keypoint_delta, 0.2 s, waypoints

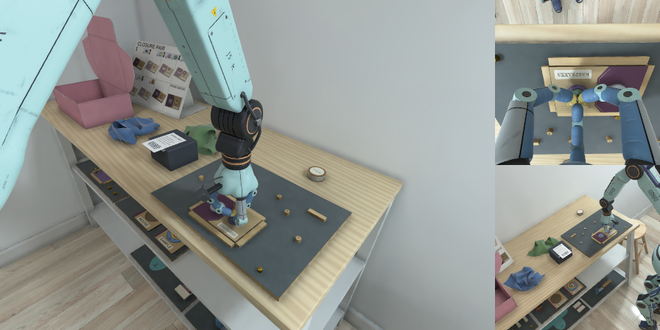R -14 442 463, -1 100 0, -30 0 95, 16, tips 0 -16 132, 14 8 132, -14 8 133. Base. Camera 483, 2 54 84, 100 -3 0

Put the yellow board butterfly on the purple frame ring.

R500503500496499514505499486t500501499i496498498m504498498 B500500500
